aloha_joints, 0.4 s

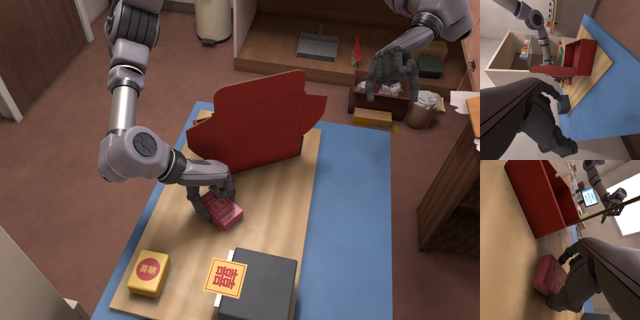R joints 11 27 61 -103 83 39, 465 -289 848, 42 22 -88, -34 94 7, 33, tips 14 11 124, 23 74 125, 5 44 67, -12 41 59, -27 38 54. L joints -12 15 115 -114 65 65, 398 105 994, 71 -22 -67, 19 97 -11, 51, tips 15 -2 125, 25 -92 126, 5 -44 74, -11 -40 66, -27 -38 60. Torso joints 549. Base. Camera 918 -382 1515, -63 19 -75, 29 96 0
[-0.216, 0.267, 2.014, -1.986, 1.132, 1.126, 0.53, 0.015, -0.002, 0.125, 0.025, -0.092, 0.126, 0.005, -0.044, 0.074, -0.011, -0.040, 0.066, -0.027, -0.038, 0.060, 0.197, 0.478, 1.065, -1.802, 1.449, 0.674, 0.34, 0.014, 0.011, 0.124, 0.023, 0.074, 0.125, 0.005, 0.044, 0.067, -0.012, 0.041, 0.059, -0.027, 0.038, 0.054, 0.549, 0.000, 0.000, 0.000]

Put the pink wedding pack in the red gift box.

[-0.216, 0.267, 2.013, -1.986, 1.132, 1.126, 0.53, 0.015, -0.002, 0.124, 0.025, -0.092, 0.126, 0.005, -0.044, 0.074, -0.011, -0.040, 0.065, -0.027, -0.037, 0.060, 0.175, 0.536, 1.252, -1.760, 1.498, 0.845, 0.19, 0.016, 0.026, 0.123, 0.022, 0.060, 0.122, 0.005, 0.044, 0.063, -0.012, 0.042, 0.057, -0.027, 0.039, 0.052, 0.549, 0.000, 0.000, 0.000]
